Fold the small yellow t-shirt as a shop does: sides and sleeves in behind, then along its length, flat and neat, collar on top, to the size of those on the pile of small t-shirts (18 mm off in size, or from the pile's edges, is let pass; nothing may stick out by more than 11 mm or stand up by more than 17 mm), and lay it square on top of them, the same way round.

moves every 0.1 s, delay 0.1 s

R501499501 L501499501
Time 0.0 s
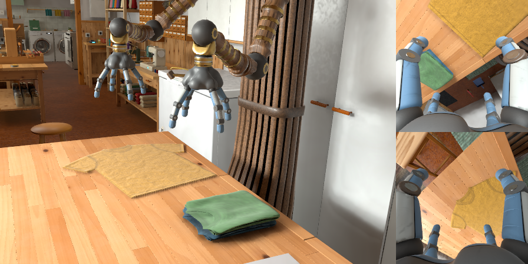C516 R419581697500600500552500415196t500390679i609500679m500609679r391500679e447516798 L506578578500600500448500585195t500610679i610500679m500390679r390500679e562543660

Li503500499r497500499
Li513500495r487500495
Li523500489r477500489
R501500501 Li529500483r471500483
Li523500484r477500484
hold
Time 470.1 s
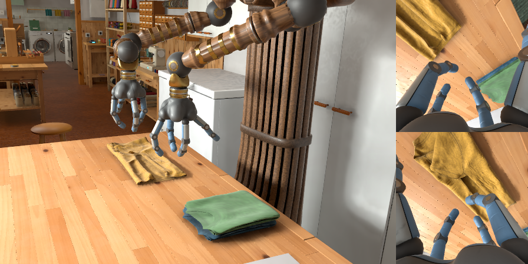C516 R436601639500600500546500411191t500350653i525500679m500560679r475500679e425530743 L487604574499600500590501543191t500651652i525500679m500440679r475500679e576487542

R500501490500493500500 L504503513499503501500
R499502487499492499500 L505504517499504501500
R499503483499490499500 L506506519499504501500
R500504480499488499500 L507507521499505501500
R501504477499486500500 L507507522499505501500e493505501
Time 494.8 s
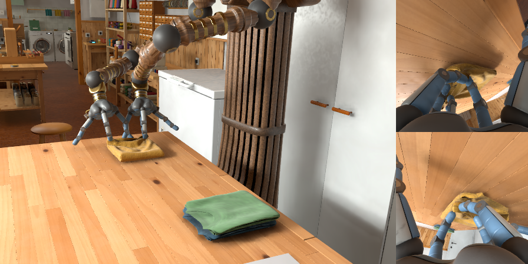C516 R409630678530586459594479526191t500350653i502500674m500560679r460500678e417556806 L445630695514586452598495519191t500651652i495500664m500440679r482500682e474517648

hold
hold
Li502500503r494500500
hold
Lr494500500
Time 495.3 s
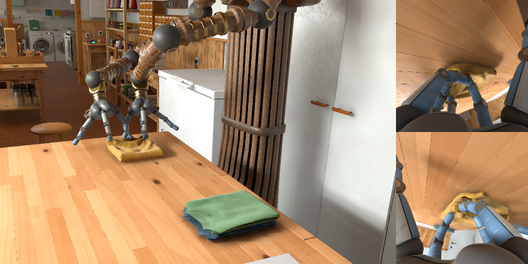C516 R409630678530586459594479526191t500350653i503500674m500560679r456500679e417556806 L445630695514587452598495519191t500651652i496500667m500440679r478500681e474517648

Li503500504r494500500
Lr494500500
Li503500503r494500500
Li502500503r494500500
Lr494500500
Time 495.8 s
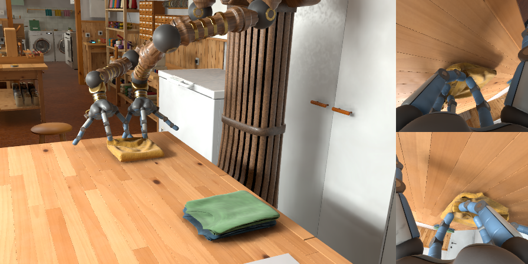C516 R409630678530586459594479526191t500350653i503500674m500560679r456500679e417556806 L445630695514587452598495519191t500651652i500500671m500440679r470500681e474517648

Lr494500500
Lr494500499
Lr494500499
Lr494500499
Lr494500499
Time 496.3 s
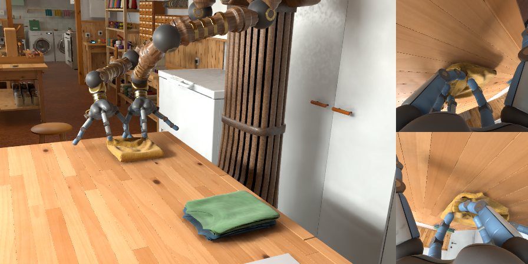C516 R409630678530586459594479526191t500350653i503500674m500560679r456500679e417556806 L445630695514587452598495519191t500651652i501500672m500440679r462500680e474517648

Lr494500499
Lr494500499
hold
R501500501 L501499502r498500500
R499499503500501501500 L500499504500501500500
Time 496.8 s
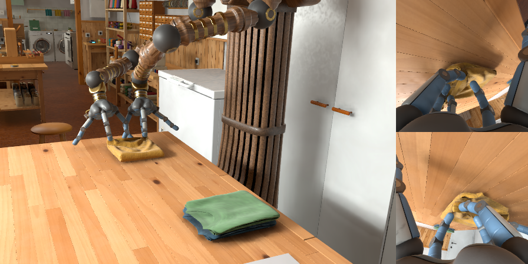C516 R409630678530586459594479526191t500350653i503500674m500560679r456500679e417556807 L445630696514587452598495519191t500651652i501500672m500440679r455500679e474517648

R498498507501501501500 L498498507
R497497510 L497497510
R496496511501499501500 L496496512501500501500
R496495511502499501500 L496494511502500501500e497496504
R498493508503500501500 L498493507503500501500
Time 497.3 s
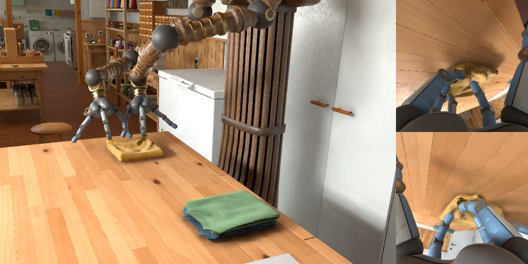C516 R407628683528587461595481526191t500350653i503500674m500560679r456500679e417555810 L443628701513587453598495518191t500651652i501500672m500440679r455500679e472517651

R500492504504500501500 L499492504503500501500
R501490501504500502500 L500490502504499502500
R500488501504500503500 L501488502505500503500
R500486501505500503500 L501487501505500503500
R501485501506500503500e488482489 L501486500506500503500
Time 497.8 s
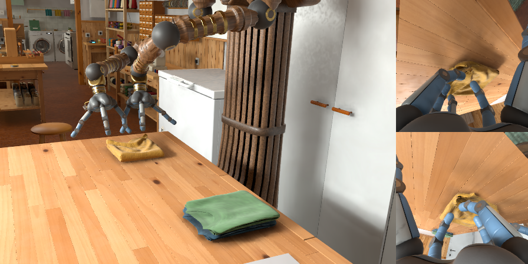C516 R406622685524592468596483523191t500350653i503500674m500560679r456500679e413550809 L442622703509591461598498518191t500651652i501500672m500440679r455500679e474514646

R501485500506500503500 L501486500506500503500
R502487500506500502500 L501486499505500502500
R502490500505499502500 L501490499504500502500
R501493499503499501500 L501493500503500501500e503495493
R501496500
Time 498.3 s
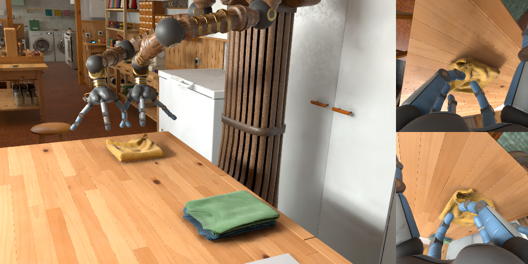C516 R406617685521595476596484523191t500350653i503500674m500560679r456500679e409543805 L442617703506595468598500518191t500651652i501500672m500440679r455500679e477510639

hold
hold
hold
R502500499i509500504r502500500
Ri506500501
Ri506500501
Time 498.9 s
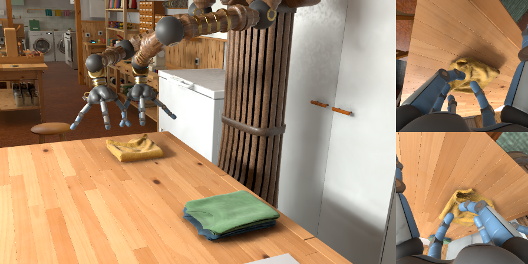C516 R406617685522595476596484523191t500350653i508500676m500560679r457500679e408543805 L442617703506595468598499518191t500651652i501500672m500440679r455500679e477510639

Ri506500501
Ri506500501
Ri506500501
Ri506500500
Ri506500500
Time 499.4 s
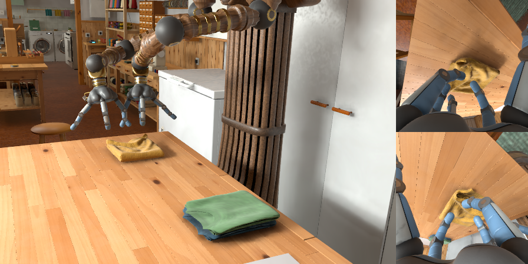C516 R406617686522595476596484523191t500350653i514500676m500560679r457500679e409543805 L442617703506595468598499518191t500651652i501500672m500440679r455500679e477510639

Ri506500500
Ri508500502
Ri509500502
Ri509500503
Li509500504r502500500
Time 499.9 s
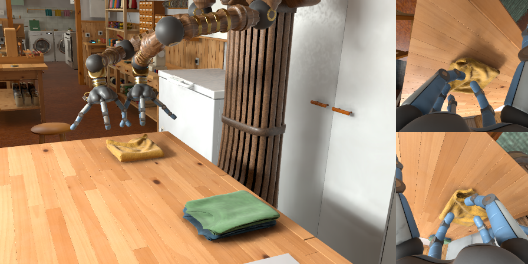C516 R406617685522595476596484523191t500350653i525500678m500560679r457500679e409543805 L442617703506595468598499518191t500651652i501500672m500440679r455500679e477510639

Li506500501
Li506500501r502500500
Ri501500500 Li506500501
Li506500501
Li506500501
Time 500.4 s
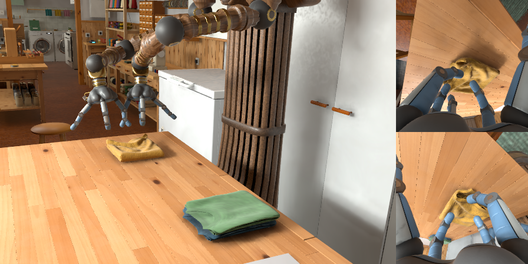C516 R406617685522595476596484523191t500350653i530500679m500560679r457500679e409543805 L442617703506595468598499518191t500651652i509500674m500440679r457500679e477510639

Li506500500
Li507500501
Li508500502
Li509500503
Li509500503
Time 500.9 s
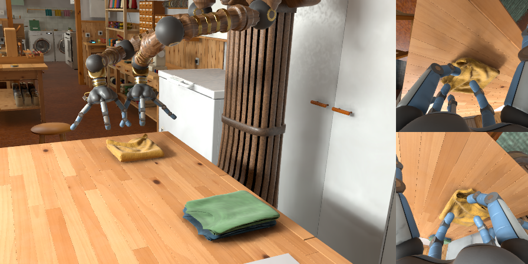C516 R406617685522595476596484523191t500350653i530500679m500560679r457500679e409543805 L442617703506595468598499518191t500651652i519500676m500440679r457500679e477510639

Li509500502
hold
hold
R502499498 L502499498
R503499495 L503499495
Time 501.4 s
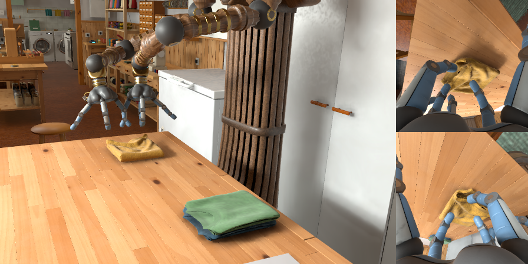C516 R406617685522595476596484523191t500350653i530500679m500560679r457500679e408543805 L442617703506595468598499518191t500651652i529500678m500440679r457500679e477510638

R505499491 L505500491
R506500487 L506500487
R508500483 L508500483
R509500480 L509501479e511496483
R510501478 L510502477e512494482
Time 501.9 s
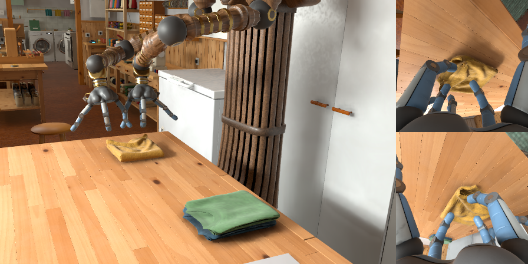C516 R408617678522595476596484523191t500350653i530500679m500560679r457500679e408543797 L445617695506595468598500518191t500651652i529500678m500440679r458500679e482509632

R509501478 L509502477
R508501481 L508502481
R507502486 L507503485
R504503492 L505504490
R503504496 L503505495
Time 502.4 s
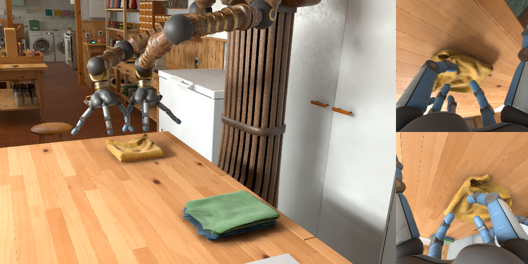C516 R412618669522595476596484523191t500350653i530500679m500560679r457500679e409543789 L448619686506595468598500518191t500651652i529500678m500440679r457500679e487508625

R501507499 L502508499
R501511501e501502497 L501512501
R500513502 L500513501
R500512502 L500512501500500501500
R500509503 L500509503e498505504
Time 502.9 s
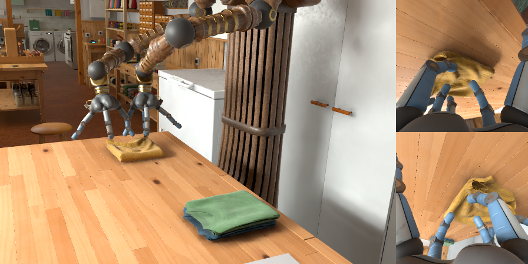C516 R412624669522595476596484523191t500350653i530500679m500560679r457500679e410545788 L448625686506595468598500518191t500651652i529500678m500440679r457500679e487512626

R500506503 L500506506e496503506
R500505504 L499504507e496504506
R500505504 L499505508e496505506
R499504503 L499504507
R499503503 L499504506
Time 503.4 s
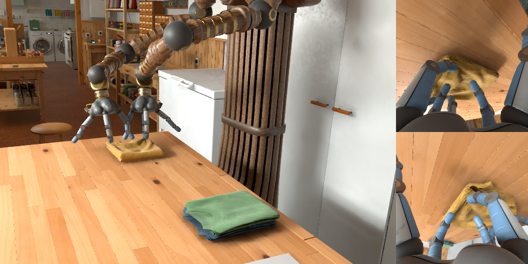C516 R411627670522595476596484523191t500350653i530500679m500560679r457500679e411547790 L447628689506595468598500518191t500651652i529500678m500440679r457500679e485514629

R500503503 L500504505
R500503502 L500503504
R500502501 L500502502
R501501501 L500501501
L501501501
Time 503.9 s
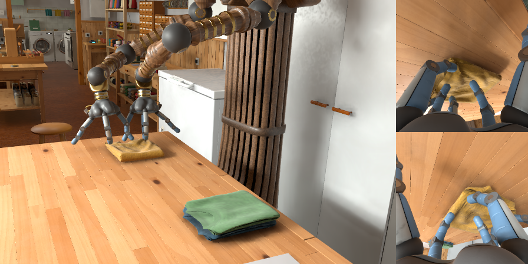C516 R410629671522595476596484523191t500350653i530500679m500560679r457500679e411548790 L446630691506595468598500518191t500651652i529500678m500440679r457500679e484515631

R501500500 L501500501
hold
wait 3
R501498500 L501499500
R501497500 L501498500
R501496500 L501496500
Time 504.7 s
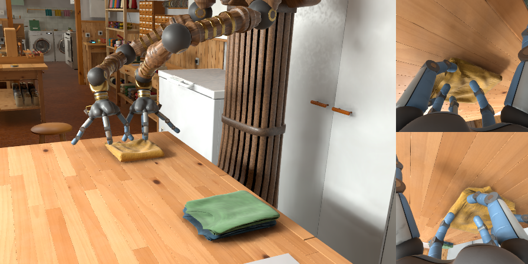C516 R410629671522595476596484523191t500350653i530500679m500560679r457500679e411547790 L446630691506595468598500518191t500651652i529500678m500440679r457500679e484515631

R502494501 L501494500
R502492501 L502492500
R501491500 L502491500
R501491499501500501500 L501492500501500500500
R502493500503500502500 L501493500503500501500
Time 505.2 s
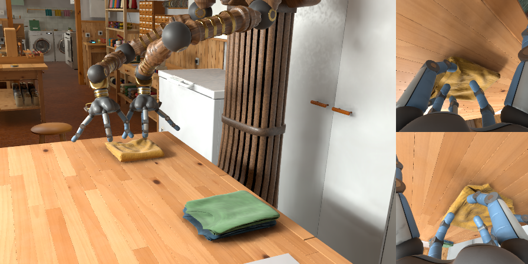C516 R410625671521595476596484522191t500350653i530500679m500560679r457500679e410546791 L446626691506595469598500518191t500651652i529500678m500440679r457500679e484513630

R503495501507500503500 L502495500507500503500e513497483
R504497502510500505500 L503497500511500505500e520498476
R506497503512500506500 L503498500512500506500
R507498504513500506500 L503498500512500506500
R506498506512500506500 L504498502512500506500
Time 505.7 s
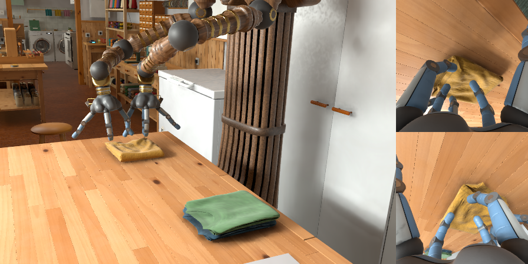C516 R411624673514599492597488520191t500350653i530500679m500560679r457500679e408539781 L446624692498599484598505518191t500651652i529500678m500440679r458500679e495513618

R506498507512500506500 L504498502512500506500
R506498506512500506500e500485471 L503499502512500506500
R506499505512500506500 L502499502512500506500
R504499503511499505500 L503500501511500505500
R503501501509499504500 L502501500509500504500e522506487
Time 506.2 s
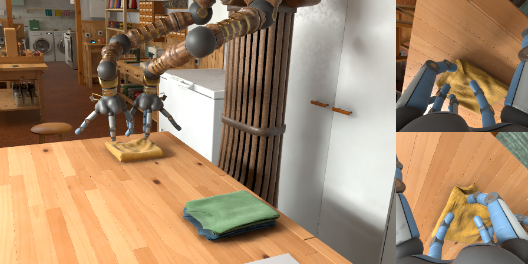C516 R414623677502599515598495518191t500350653i530500679m500560679r457500679e408532769 L447624694487599508597511520191t500651652i529500678m500440679r458500679e510519607

R501504501 L501504500
R501506501 L501506501501500501500
R500508502 L501508502
R500509501500500500500 L500509501
R501508501 L501508501
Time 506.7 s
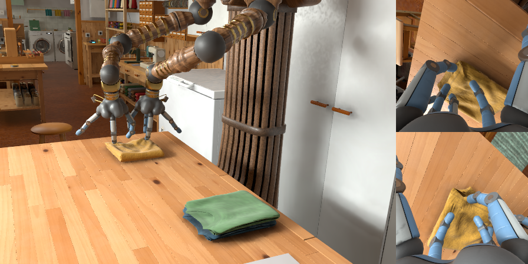C516 R413626677500598519598496518191t500350653i530500679m500560679r457500679e410533765 L447627694485598512597513521191t500651652i529500678m500440679r458500679e514521605

R501506501 L501507501
R501504501
R501502501 L500502501
hold
R500500501
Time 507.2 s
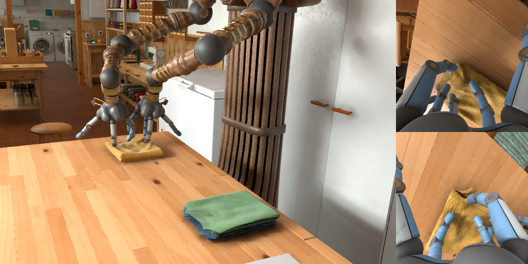C516 R414629677500598520598497518191t500350653i530500679m500560679r457500679e411534765 L447629694485598512597513521191t500651652i529500678m500440679r458500679e514523606

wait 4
L501500501
R500499502
hold
hold
R501500501
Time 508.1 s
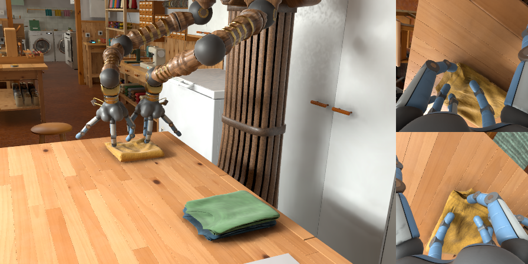C516 R413629677500598520598497518191t500350653i530500679m500560679r457500679e410534765 L447630694485598512597513521191t500651652i529500678m500440679r458500679e514523606

hold
R501500501
R501500501 L500500502
R501501501
R501502502 L501501501
hold
R501501501
L500500501
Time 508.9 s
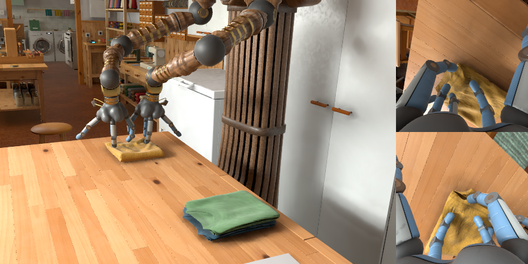C516 R414630678500598520598497518191t500350653i530500679m500560679r457500679e411535765 L447630694485598512597513521191t500651652i529500678m500440679r458500679e514523606

R501501501 L500501501
hold
hold
L501500501
R500500501
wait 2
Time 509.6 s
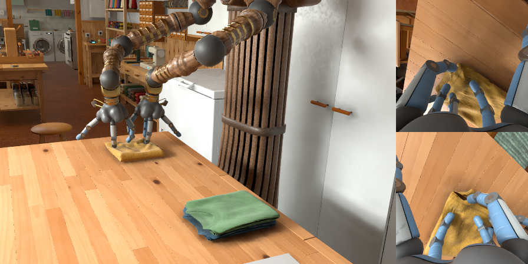C516 R413631678500598520598497518191t500350653i530500679m500560679r457500679e411535765 L447630694485598512597513521191t500651652i529500678m500440679r458500679e513524606

R501500501
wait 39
R501500501 L501501501
R501501501
L500501501
hold
R501501501
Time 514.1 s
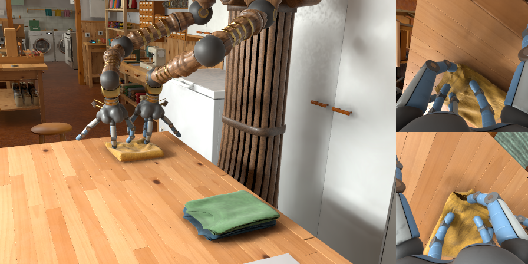C516 R414631678500598520598497518191t500350653i530500679m500560679r457500679e411535765 L447631694485598512597513521191t500651652i529500678m500440679r458500679e513524606

L501500501
L501501501
R500500502
R500501502
hold
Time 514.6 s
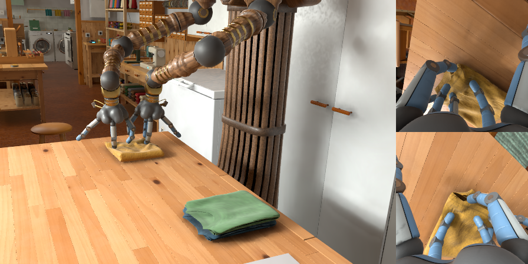C516 R413632678500598519598497518191t500350653i530500679m500560679r457500679e411536765 L447631694485598512597513521191t500651652i529500678m500440679r458500679e513524606

L501501501
R501501501
hold
L500500501
R501501501
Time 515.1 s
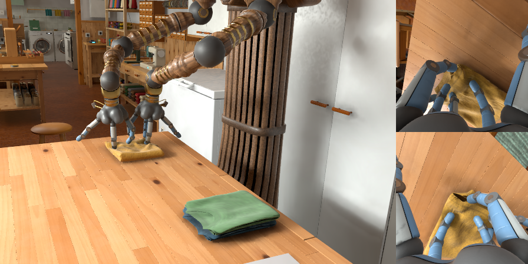C516 R414632678500598519598497518191t500350653i530500679m500560679r458500678e411536765 L447632694485598512597513521191t500651652i529500678m500440679r458500679e513524607

L500501501
hold
L501500501
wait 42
R500501502
R500501503 L500501502
R500501504 L499501504
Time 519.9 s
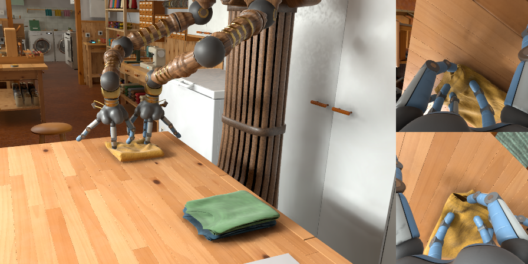C516 R413632678500598519598497518191t500349653i530500679m500560679r458500678e411536766 L447632694485598512597513521191t500651652i529500678m500440679r458500679e513525607

R498501506 L498500506
R497501509 L497500508
R496500511 L496500510
R494500513 L495499513
R493500516 L494499515
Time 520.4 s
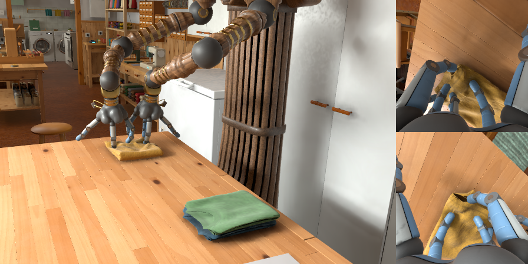C516 R412632681500598519598497518191t500349653i530500679m500560679r458500678e410536770 L445632698485598512597513521191t500651652i529500678m500440679r458500679e510526610

R493500517 L493500516
R492499518 L493499518
R492499518 L493499518
R491499519 L492499518
R492499518 L492499518
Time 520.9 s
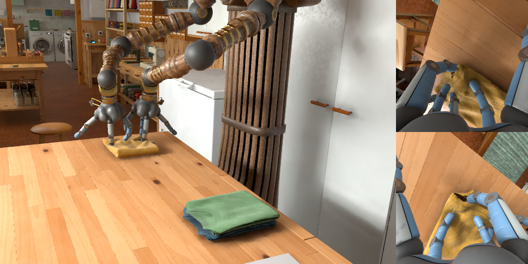C516 R407632691500598519598497518191t500349653i530500679m500560679r458500678e408537779 L440632708485598512597512521191t500651652i529500678m500440679r458500679e503529616

R492499518 L493499518
R492499518 L493499517
R492499517 L493498518
R492499517 L493499517
R492499518 L492499517
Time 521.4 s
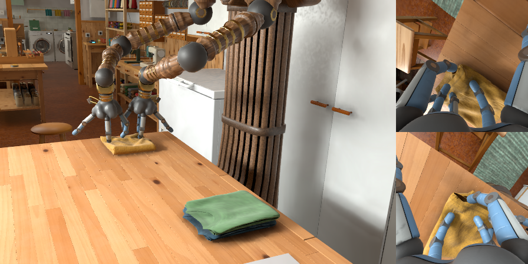C516 R402632701500598519598497518191t500349653i530500679m500560679r458500678e406536788 L436631717485598512597512521191t500651652i529500678m500440679r458500679e497532623

R493499518 L492498517
R493499517 L493499517
R493499517 L493499518
R493500518 L493500517
R493500517 L493500517
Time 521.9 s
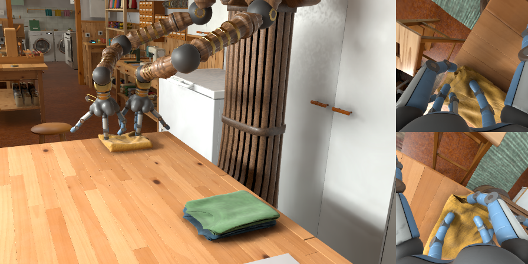C516 R398631709500598519598497518191t500349653i530500679m500560679r457500679e405536798 L431631726485598512597512521191t500651652i529500678m500440679r457500679e491534631

R493500516 L493501517
R493501516 L493500515
R495501514 L495499513
R496499511 L496499511
R497499508 L497499509
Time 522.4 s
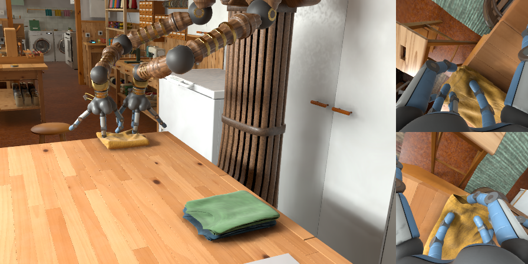C516 R393632719500598519598497518191t500349653i530500679m500560679r457500679e405536805 L427631735485598512597512521191t500651652i529500678m500440679r457500679e486536638

R498500506 L498499507
R499501505 L499500504
L500500502
R501500501
hold
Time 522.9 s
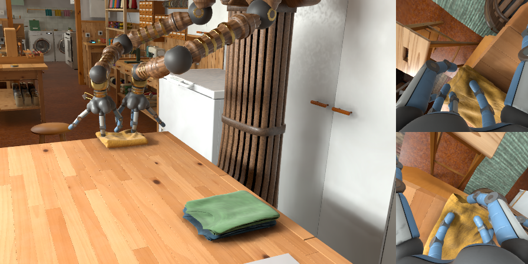C516 R392632721500598519598496518191t500349653i530500679m500560679r458500679e405536807 L426631737485598512597513521191t500651652i529500678m500440679r457500679e485536640

hold
hold
R501497500 L501497500
R501493500 L501494500
R502488500 L501488500
R502483500 L502484500
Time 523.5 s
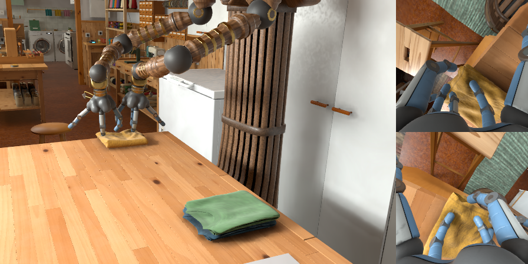C516 R392630721500598519598497518191t500349652i530500679m500560679r458500679e405535808 L426628737485598512597513521191t500651652i529500678m500440679r458500679e485535640

R501481500 L502483500
R499482501 L501484501e497491498
R496483502 L500485504e495490501
R494484504 L499485507e494492504
R491485507 L499486510e493494507
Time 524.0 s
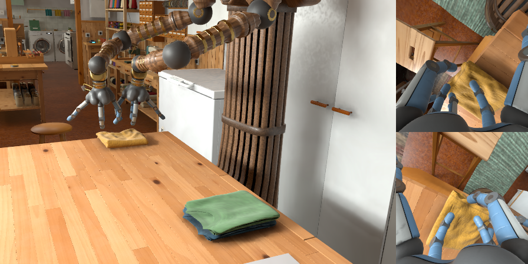C516 R391620722500598519598497518191t500349652i530500679m500560679r458500679e403530810 L425620739485598512597513521191t500651652i529500678m500440679r458500679e483531640

R489486508 L498487512e492494508
R491489506 L498490510
R495494503 L499494506
L501497502
R501499500
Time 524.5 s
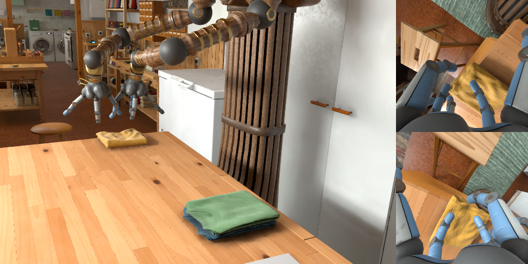C516 R386616725500598519598496518191t500349652i530500679m500560679r458500679e403527812 L424616743485598512597513521191t500651652i529500678m500440679r458500679e480529643

hold
hold
R501499500 L501500500
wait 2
R502499499 L502500499
hold
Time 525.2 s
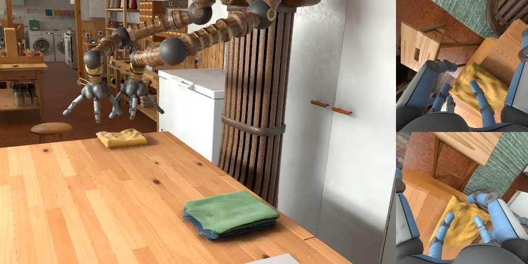C516 R386616725500598519598496518191t500349652i530500679m500560679r458500679e403527812 L424616743485598512597513521191t500651652i529500678m500440679r458500679e480529643

R502499499
hold
hold
Ri506500499m500492501r491500500
hold
Ri506500499m500492501r491500500
